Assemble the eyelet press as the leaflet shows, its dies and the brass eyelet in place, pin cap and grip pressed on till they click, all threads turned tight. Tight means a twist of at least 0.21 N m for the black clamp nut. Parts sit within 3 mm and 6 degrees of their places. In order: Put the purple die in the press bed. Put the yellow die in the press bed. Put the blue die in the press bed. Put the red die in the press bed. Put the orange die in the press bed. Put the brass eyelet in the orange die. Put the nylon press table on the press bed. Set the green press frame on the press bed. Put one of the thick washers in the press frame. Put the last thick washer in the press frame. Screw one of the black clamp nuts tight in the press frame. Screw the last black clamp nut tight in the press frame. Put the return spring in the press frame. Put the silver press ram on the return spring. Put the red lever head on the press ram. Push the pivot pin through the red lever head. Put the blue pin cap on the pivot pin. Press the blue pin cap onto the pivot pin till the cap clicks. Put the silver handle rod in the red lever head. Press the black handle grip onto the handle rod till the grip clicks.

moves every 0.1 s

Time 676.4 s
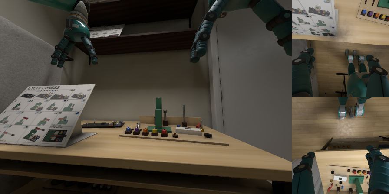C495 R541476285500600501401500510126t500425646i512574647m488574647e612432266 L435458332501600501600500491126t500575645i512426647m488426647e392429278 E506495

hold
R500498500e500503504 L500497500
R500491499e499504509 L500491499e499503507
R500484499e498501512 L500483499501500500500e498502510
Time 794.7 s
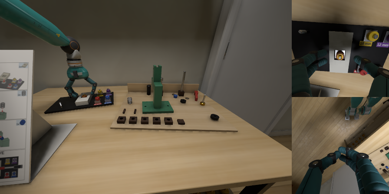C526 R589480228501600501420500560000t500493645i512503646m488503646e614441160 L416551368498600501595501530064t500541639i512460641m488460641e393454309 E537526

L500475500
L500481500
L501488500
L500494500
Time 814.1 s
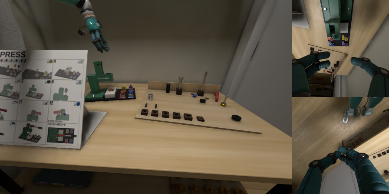C526 R589480227501600501420500560000t500493645i512503646m488503646e614441160 L445500395535594502492501600045t500532630i512469631m488470631e413453321 E537526

B551468449
B552467448
B549469450
B545472455
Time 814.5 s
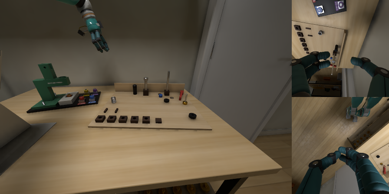C526 R589480228501600501420500560000t500493645i512503646m488503646e614441160 L445500395534594502492501600045t500532630i512469631m488470631e413453320 E537526

B537477463
B527483473
B515491484
hold
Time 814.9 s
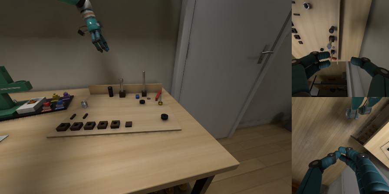C526 R589481228500600501420500560000t500493645i512503646m488503646e613441160 L444500395534594502492501600045t500532630i512469631m488470631e412453320 E537526

hold
hold
hold
hold
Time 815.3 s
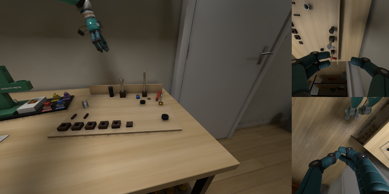C526 R589480228501600501420500560000t500493645i512503646m488503646e614441160 L444500395534594502492501600045t500532630i512469631m488470631e413453321 E537526

hold
hold
hold
hold
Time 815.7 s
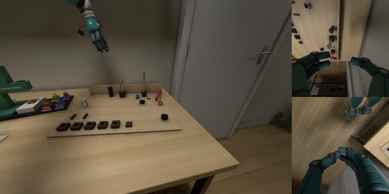C526 R589480228501600501420500560000t500493645i512503646m488503646e614441160 L445500395534594502492501600045t500532630i512469631m488470631e413453321 E537526

hold
L508500495501502501500t500495500i500507500m500506500
L517500490501504502500t500490500i500511500
L529500483502506504500t500493500i500505500
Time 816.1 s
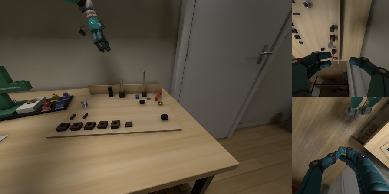C526 R589480228501600501420500560000t500493645i512503646m488503646e614441160 L448500393533594502495500600037t500528630i512474631m488473631e411453320 E537526

L540499478503508506500i500505500m500506500
L546499474503509507500t500499500i500503500m500505500
L546500474502509507500t500499500
L546502474502510506500t500498500
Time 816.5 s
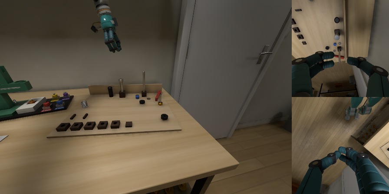C526 R589480228501600501420500560000t500493645i512503646m488503646e614441160 L466500383524597503507495600027t500524630i512479631m488479631e411451319 E537526

L546505474502510506500t500500499i500502499m500502499
L543512476502511507500t500497498i500504498m500504498
L540522478501512508500t500500499i500501499m500501499
L533534482501511508500t500499500i500499500m500499500
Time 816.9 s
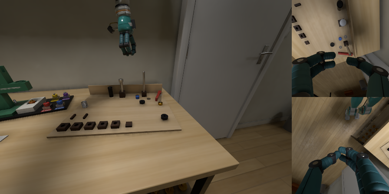C526 R589480228501600501420500560000t500493645i512503646m488503646e614441160 L485505373513599502524494597023t500522628i512482630m488482630e420452323 E537526

L526542485501511507500i500498501m500498501e522512508
L520547488501510506500t500499501e520514506
L517547490501510506500
L516548491500510506500
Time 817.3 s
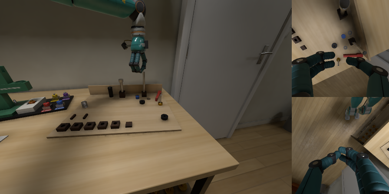C526 R589480227501600501420500560000t500493645i512503646m488503646e614441160 L494524367503600503539496592024t500521629i512480630m488480630e430459326 E537526

L516551493500509506500
L516549500500507505500
L515547508500505504500
L514544515500503502500
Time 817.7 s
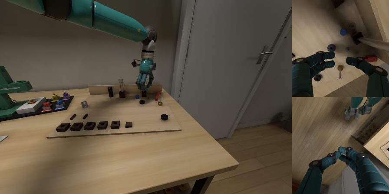C526 R589481228501600501420500560000t500493645i512503646m488503646e614441160 L501546367495600502549501587024t500521630i512480630m488480631e442470327 E537526

L512537518
L508527515
L504516509
L502507504
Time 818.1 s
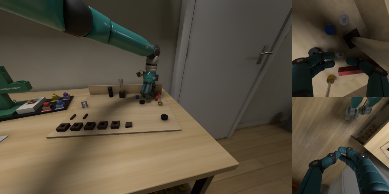C526 R589481228501600501420500560000t500493645i512503646m488503646e614441160 L505558373495600502550501586024t500521630i512480630m488480631e453479326 E537526

hold
hold
hold
hold
L500501500501500499500
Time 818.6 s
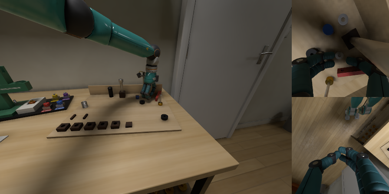C526 R589481228501600501420500560000t500493645i512503646m488503646e614441160 L505559373495600502550501586024t500521630i512480630m488480631e453479326 E537526

L499503500
L498505499501500499500
L498505499500500499500
L499505500500500499500
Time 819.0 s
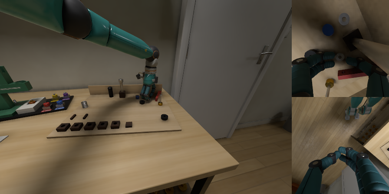C526 R589481228501600501420500560000t500493645i512503646m488503646e614441160 L504561373497600503550499586024t500521630i512480630m488480631e452480326 E537526

L500506500
L500506500
L500506500
L500500500
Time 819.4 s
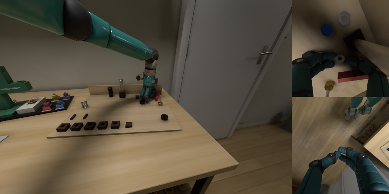C526 R589481227501600501420500560000t500493645i512503646m488503646e614441160 L504562373497600503550498586024t500521629i512480630m488480630e452481326 E537526

hold
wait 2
Lm500500501
hold
Lt500495500i500505500m500505501
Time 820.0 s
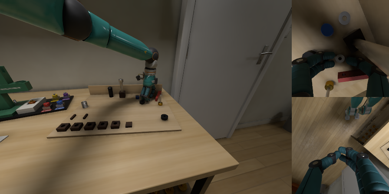C526 R589481228501600501420500560000t500493645i512503646m488503646e614441160 L504562373497600503550498586024t500521630i512480630m488480630e452481326 E537526

Lm500505500
Li500505500m500505500
Lt500497500i500505500m500505500
Lt500497500i500505500m500505500
